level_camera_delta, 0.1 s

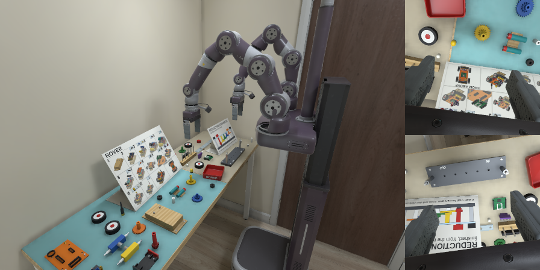R 213 378 1228, 0 100 0, -46 0 -89, 94. L -56 397 995, 0 100 0, -46 0 -89, 94. Base. Camera 684, 0 38 92, 100 1 0

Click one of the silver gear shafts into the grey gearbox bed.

R501500500 L501499500 B534489480
